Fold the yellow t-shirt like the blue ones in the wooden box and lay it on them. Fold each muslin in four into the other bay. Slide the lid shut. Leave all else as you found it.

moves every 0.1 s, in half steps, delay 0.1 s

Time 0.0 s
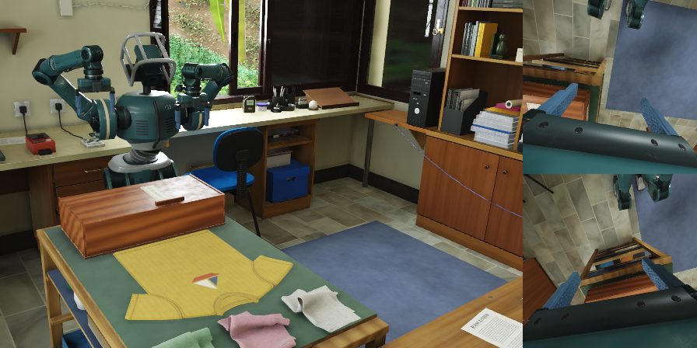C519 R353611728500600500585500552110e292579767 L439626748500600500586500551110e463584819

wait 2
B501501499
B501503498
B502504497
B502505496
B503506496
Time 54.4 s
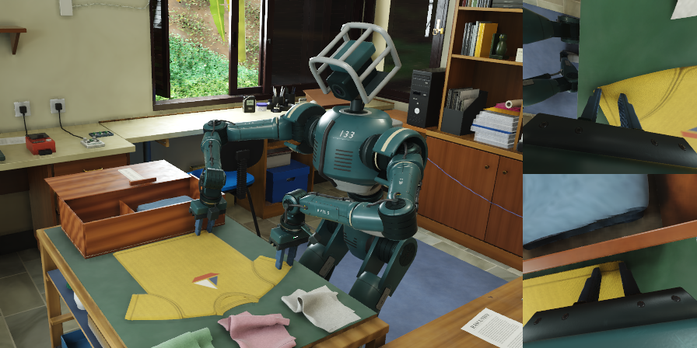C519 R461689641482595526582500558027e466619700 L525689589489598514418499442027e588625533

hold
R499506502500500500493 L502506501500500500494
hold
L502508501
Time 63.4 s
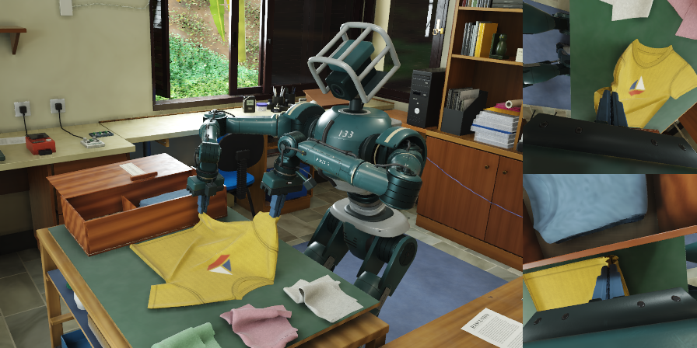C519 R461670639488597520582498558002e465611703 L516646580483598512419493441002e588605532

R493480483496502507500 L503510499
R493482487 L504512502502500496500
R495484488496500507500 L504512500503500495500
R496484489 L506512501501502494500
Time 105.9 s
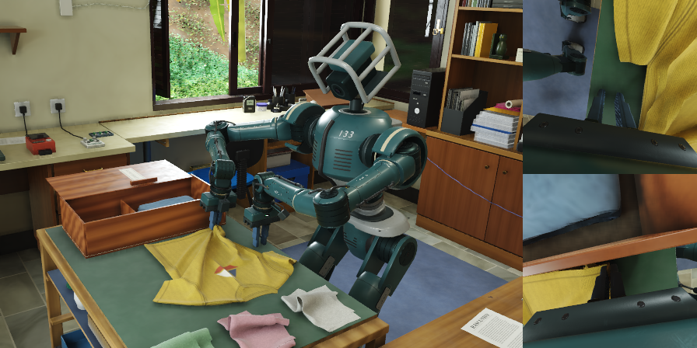C519 R470686644485598512582506557005e467622711 L508690624495600508418500443019e553629557

R530500520
R500498500500500500500
hold
hold
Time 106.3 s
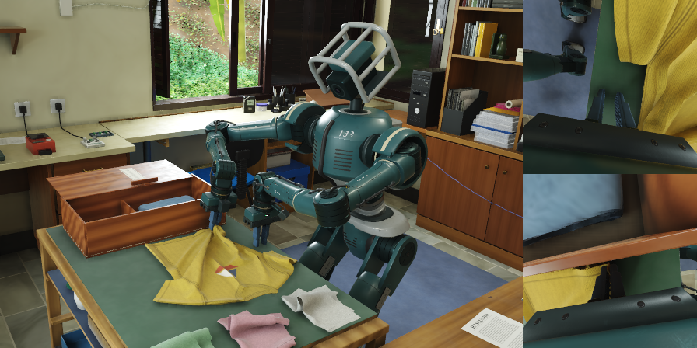C519 R470686644483598511582508557004e467622711 L508690624494600508418500443019e553629557

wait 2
R508500506
hold
R507500504
R504498502503500495500
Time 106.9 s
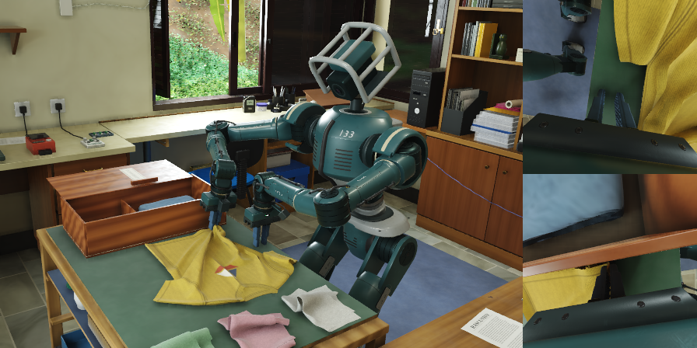C519 R470686644483598511582508557004e467622711 L508690624494600508418500443019e553629557

R498498499
R495496497501500494500
R492496494501500494500
R488496492501498494500
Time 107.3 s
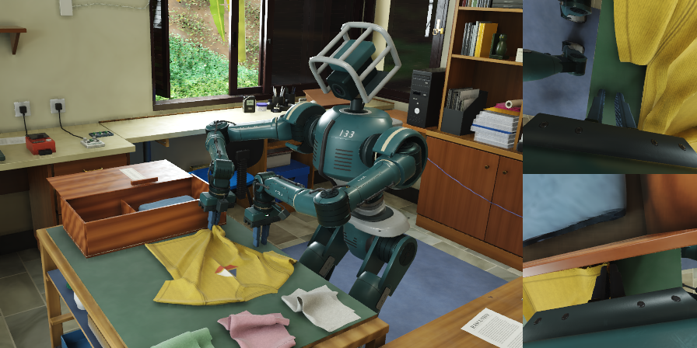C519 R469686643486598511582505557004e467622711 L508690624494600508418500443019e553629557

R487496491 L498522499
R487496491502500496500
R488498492502500496500
R491500495
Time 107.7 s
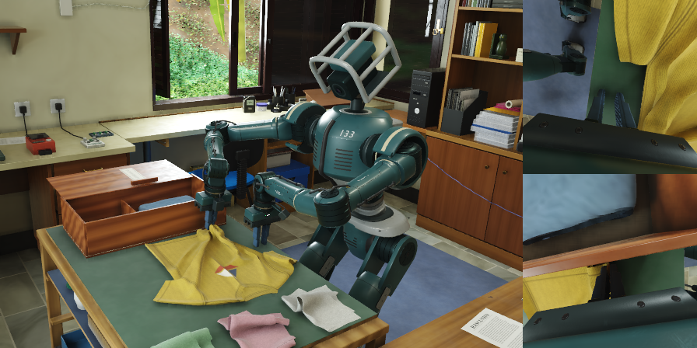C519 R466685641489599512581502558004e467622709 L508690624494599508418500443019e553629557

hold
hold
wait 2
R496502498
hold
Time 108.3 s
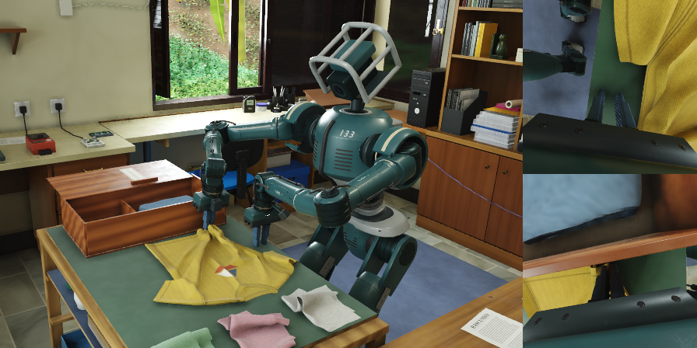C519 R465685641489599512581502558004e467622708 L508690624494599508418500443019e553629557

R496502498
hold
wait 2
R498498499
R498496499
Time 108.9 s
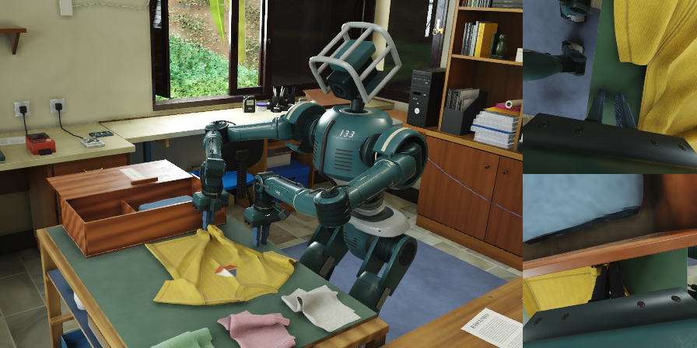C519 R465685641489599512581502558004e467622708 L508690624494599508418500443019e553629557

R498496499
R497496501
R498494499
R498492499
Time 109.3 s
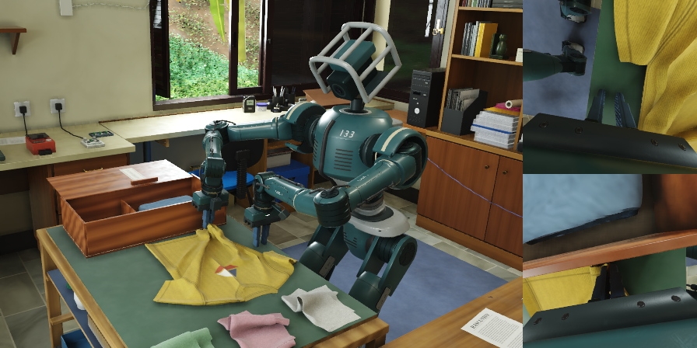C519 R465684641490599512581501558004e467621708 L508690624494599508418500443019e553629557

R498492499
R498492499
R501490498
R501490498
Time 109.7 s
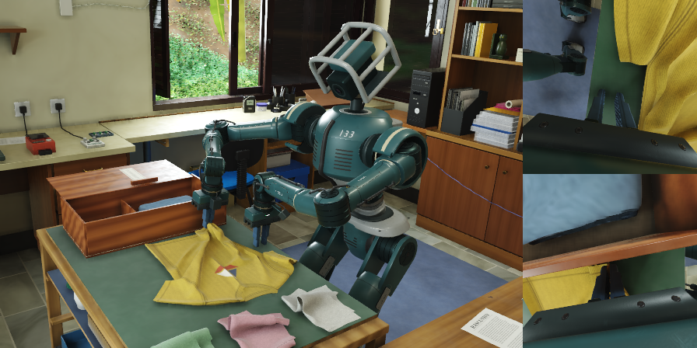C519 R465683641490599512581501558004e467621709 L508690624494600508418500443019e553629557

hold
R498492499
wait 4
R500492500
R500490500
R501488498
